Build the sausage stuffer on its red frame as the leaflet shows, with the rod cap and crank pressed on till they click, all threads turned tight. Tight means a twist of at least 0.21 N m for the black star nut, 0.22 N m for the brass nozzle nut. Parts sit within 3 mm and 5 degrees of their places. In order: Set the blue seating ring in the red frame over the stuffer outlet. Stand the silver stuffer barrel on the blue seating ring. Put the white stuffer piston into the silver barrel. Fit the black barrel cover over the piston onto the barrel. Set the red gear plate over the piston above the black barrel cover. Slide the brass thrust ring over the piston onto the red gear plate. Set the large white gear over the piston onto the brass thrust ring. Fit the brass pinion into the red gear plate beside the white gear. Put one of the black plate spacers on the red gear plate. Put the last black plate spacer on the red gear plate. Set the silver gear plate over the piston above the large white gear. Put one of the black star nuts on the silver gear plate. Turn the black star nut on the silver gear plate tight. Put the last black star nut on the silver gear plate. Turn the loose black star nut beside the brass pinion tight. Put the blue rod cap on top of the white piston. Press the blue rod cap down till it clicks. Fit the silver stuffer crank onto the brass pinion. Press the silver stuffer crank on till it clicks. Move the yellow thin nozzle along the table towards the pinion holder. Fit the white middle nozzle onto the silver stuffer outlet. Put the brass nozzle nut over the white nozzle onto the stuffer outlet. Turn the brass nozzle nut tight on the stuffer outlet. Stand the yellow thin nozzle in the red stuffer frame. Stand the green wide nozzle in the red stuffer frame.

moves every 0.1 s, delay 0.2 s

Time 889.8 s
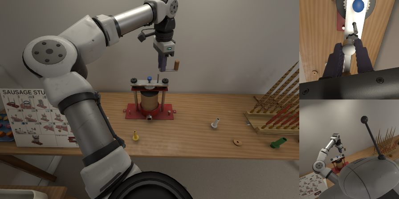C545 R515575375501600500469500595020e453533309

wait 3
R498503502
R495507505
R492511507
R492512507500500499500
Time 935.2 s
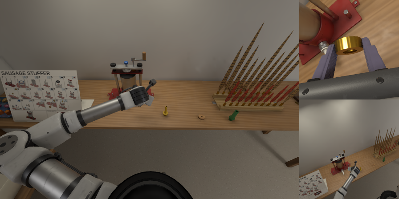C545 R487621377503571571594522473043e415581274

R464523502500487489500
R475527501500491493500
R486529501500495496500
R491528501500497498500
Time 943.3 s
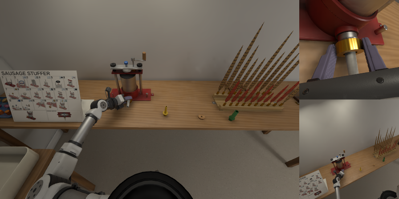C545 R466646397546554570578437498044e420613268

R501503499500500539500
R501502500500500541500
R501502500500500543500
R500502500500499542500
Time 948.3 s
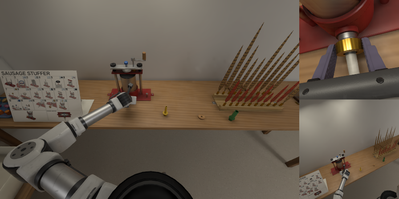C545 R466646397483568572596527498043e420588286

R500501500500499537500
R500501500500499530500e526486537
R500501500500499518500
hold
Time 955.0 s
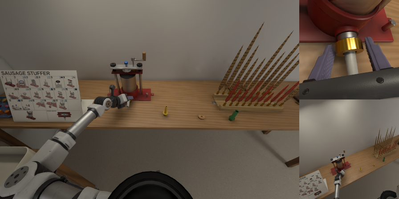C545 R466646398547553570575434499052e419610267

hold
hold
R501500499500500500490
R501500499500500500490
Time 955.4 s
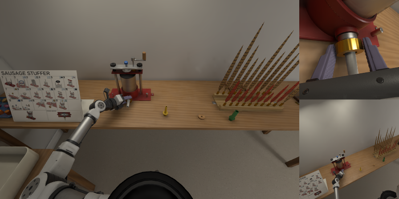C545 R466646398555545570564423499045e421616266

R501500499500500508490
R501501500500500520500e487463507
R502501500500500530500
R502502499499500536500e489440520
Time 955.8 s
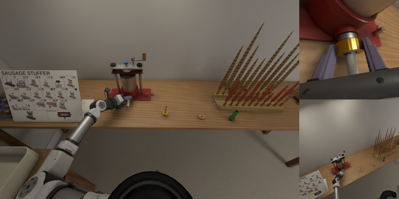C545 R466646398549552570574432499044e418609267

R502503499499500540500
R502503499500500543500
R502503500500500545500
R501502500500500546500
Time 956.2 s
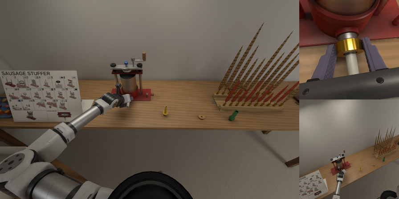C545 R466646398513569571599483499044e416590277

R501502500500500545500
R501501500500500543500e524479547
R501500500500500540500
R501500500500500535500
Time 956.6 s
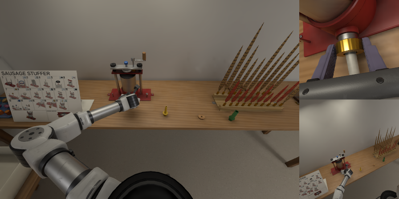C545 R466646398468562572588547499044e423581294

R501500500500500526500
R501500499500500513500
hold
hold
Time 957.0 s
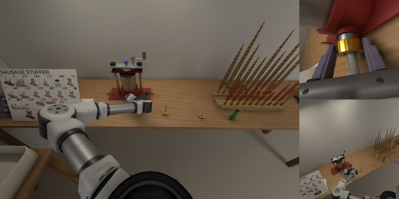C545 R466644398447545572565576499044e432577306

R500500499500499500510
R500500499500499500508
hold
R500499500500500500500
R500500500500500499500
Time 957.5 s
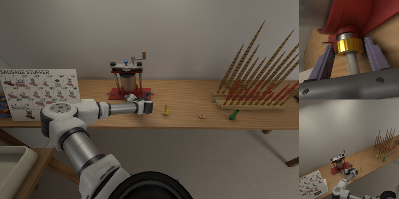C545 R466644397447545572564576499054e432577306

R500500500500500489500
R500501500500500477500
R500500501499500467500
R501501500499501461500
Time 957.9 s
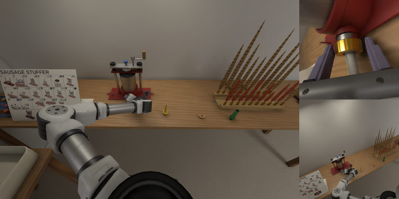C545 R466644397455553571576565499052e428578301

R501502500500501457500e474517453
R500501500500501454500
R500500500499501453500
R501500500499501453500
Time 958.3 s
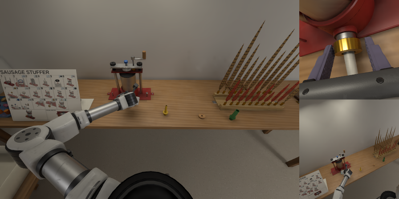C545 R466645397487569571598519499052e420583288

R500499500500500455500e495531471
R499498501500500457500e502550473
R499499501500500461500
R500499500500501466460
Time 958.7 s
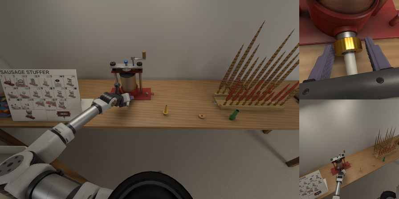C545 R466645397533563570589455499052e415593273

R500499499500501478460
R501500499500500491460
R501500500500500499460
R502500500500500501490
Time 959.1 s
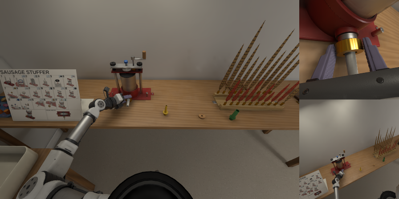C545 R466644398555545570564423499043e420615266

R502500500500500510490
R502501500500500522490
R503502500500500533500e485439516
R503503499500501539500
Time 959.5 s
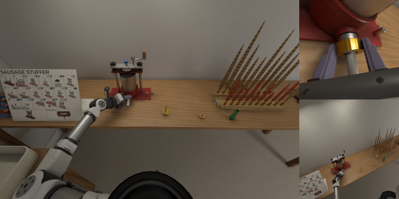C545 R466644398547553570575434499043e417606268

R503503499500501542500e500459525
R503504499500501544500
R502503500500501546500
R502503500499500547500e517476544
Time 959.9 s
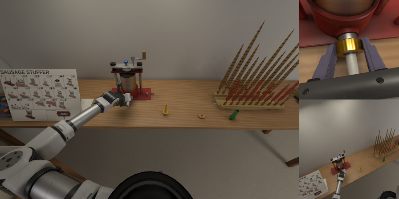C545 R466644398509570571599488499043e416588278

R501502500499500545500
R501502500500500543500
R501501500500500538500e527486543
R501501500500500533500
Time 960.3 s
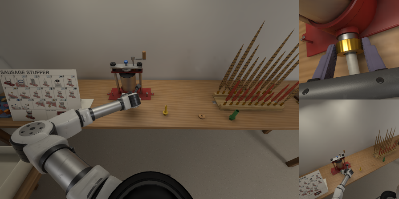C545 R466645398465561571586551499043e424580296

R500500500500500522500
R500500500500500510500
hold
hold
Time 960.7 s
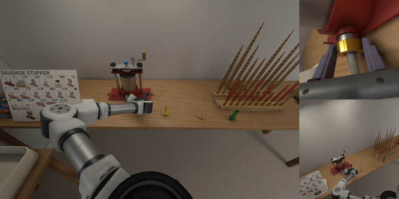C545 R466645398447545572564576499043e432578306

R500500499500500500510
R500500499500500500509
hold
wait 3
R500500501500500497500
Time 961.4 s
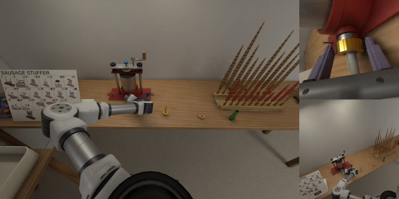C545 R466645397447545572564576499052e432578306

R500500501500500486500
R500500500500500474500
R500500500500500464500
R501501500499501459500e473514456
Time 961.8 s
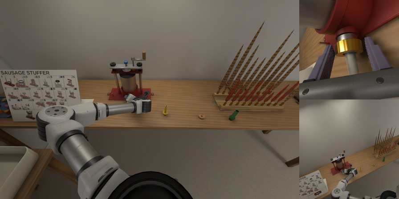C545 R466645398456555571578563499052e427579300

R501502500499501456500
R501502500499501453500e480518456
R500500500499501451500
R500499500500501452500e491531464
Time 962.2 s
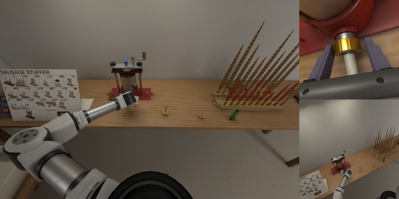C545 R467645397497571570600505498052e418585282

R500498500500500455500e497544468
R499499501500500458500
R499499501500500463500
R500499500500500470460
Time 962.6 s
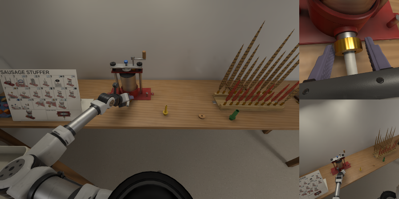C545 R466645398541559570583444499052e416601270

R501500499500501483460
R501500499501501495460
R501500500500500500460
R501500500500500500490
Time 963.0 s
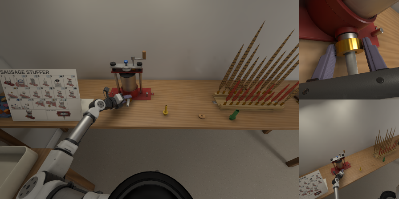C545 R466644398555545570564423499044e420614266

R501500500500500500490
R501500500500500504490
R502500500500500515500e491474505
R502501500500500526500
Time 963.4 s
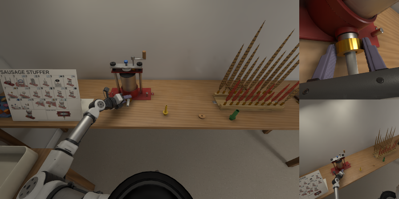C545 R466645398554546570566425499044e420613267

R503502500500500534500
R503502500500501538500e495445524
R503503499499501542500
R502503500500501544500
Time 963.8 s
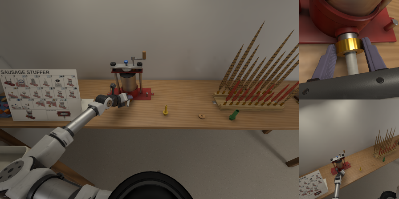C545 R466645398532563571589455499044e415596271

R502503500500500546500
R502502500500500546500
R501501500500500544500e523477547
R501500500500500541500
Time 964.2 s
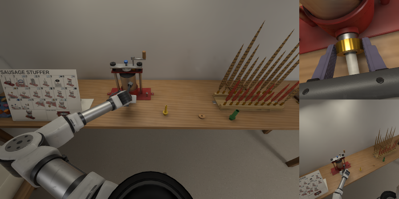C545 R466645398482568571596527499044e420582288

R501500500500500537500
R501499500500500531500
R501499500500500518500
R501499500500500507500
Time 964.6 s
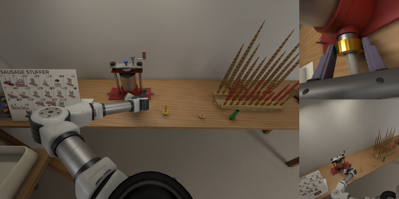C545 R466644398452551572572569499044e428577301

hold
hold
R501499500500500500510
R501499500500500500508
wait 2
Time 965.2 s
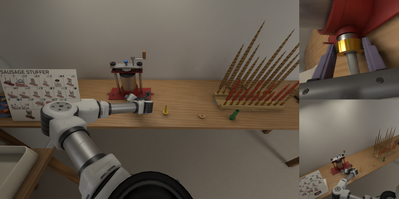C545 R466644398447545572564577499044e432576306

hold
hold
R499500500500500498500
R499501500500500488500
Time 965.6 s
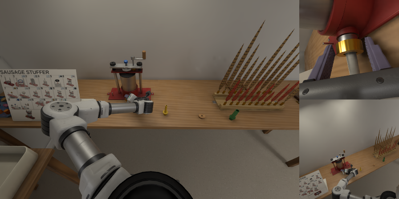C545 R466644398447545572564577499052e432576306

R499501500499500476500
R499501500499500466500
R501501500499500460500e473512458
R501502500500501456500
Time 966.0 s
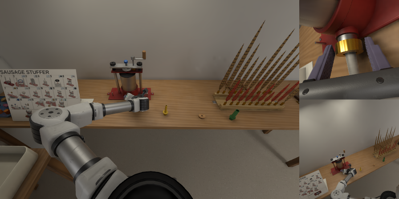C545 R466644398463560571584554499052e425578297

R501502500500501453500
R500501499499501452500e484518460
R500499500499501452500e489526463
R500498500500500455500e495538468
